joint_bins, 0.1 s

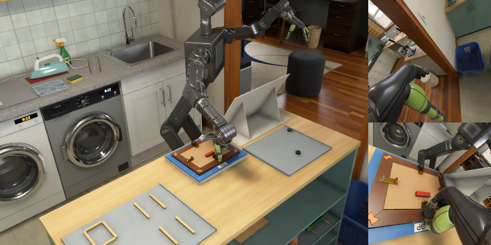R joints 75 79 -99 42 120 -107 -157, 261 -635 62, 0 0 -100, -46 89 0, 14, tips 14 26 124, 16 67 126, 7 43 74, -10 40 65, -22 39 59. L joints 75 57 -35 101 66 -101 29, 508 337 331, 0 0 -100, -100 0 0, 96, tips 15 12 123, 21 -106 124, 4 -106 125, -13 -107 122, -28 -104 102. Torso joints 464. Base. Camera 629 -1969 1061, -32 80 -50, 94 34 -6

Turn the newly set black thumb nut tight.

128 128 128 128 128 128 128 33 128 130 128 128 126 128 128 128 128 128 128 128 128 128 128 128 128 128 128 128 128 128 255 128 128 128 128 128 128 128 128 128 128 128 128 128 128 128 128 128 128 128
